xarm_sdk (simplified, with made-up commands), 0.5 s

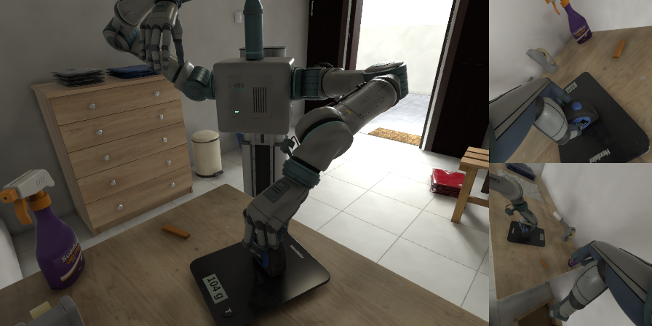R 416 -119 355, 0 0 -100, 100 9 0, 93, tips 15 -10 122, 21 103 119, 4 105 123, -13 105 119, -28 101 98. L 668 146 65, 0 1 -100, -67 74 1, 26, tips 16 -23 122, 24 -64 123, 5 -64 122, -8 -30 75, -17 -32 67. Camera 1074 223 429, -87 -24 -43, -24 97 -4
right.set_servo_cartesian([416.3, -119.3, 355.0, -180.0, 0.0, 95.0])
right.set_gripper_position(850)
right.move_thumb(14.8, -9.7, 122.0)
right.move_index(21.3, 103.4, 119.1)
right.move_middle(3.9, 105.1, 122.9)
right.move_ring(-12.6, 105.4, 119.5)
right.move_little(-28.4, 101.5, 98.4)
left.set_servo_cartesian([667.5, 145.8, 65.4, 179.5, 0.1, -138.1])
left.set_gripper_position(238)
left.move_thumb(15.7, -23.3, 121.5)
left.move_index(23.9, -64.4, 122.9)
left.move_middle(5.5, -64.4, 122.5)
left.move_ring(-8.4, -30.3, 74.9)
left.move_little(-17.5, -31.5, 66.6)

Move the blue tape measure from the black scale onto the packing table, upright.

right.set_servo_cartesian([415.7, -119.4, 355.3, -180.0, 0.0, 95.0])
left.set_servo_cartesian([618.0, 96.7, 90.3, 179.6, 0.1, -133.0])
left.set_gripper_position(99)
left.move_thumb(17.3, -49.5, 112.4)
left.move_index(21.6, -47.6, 118.6)
left.move_middle(5.3, -49.2, 117.0)
left.move_ring(-8.2, -28.4, 67.7)
left.move_little(-16.1, -30.5, 58.6)
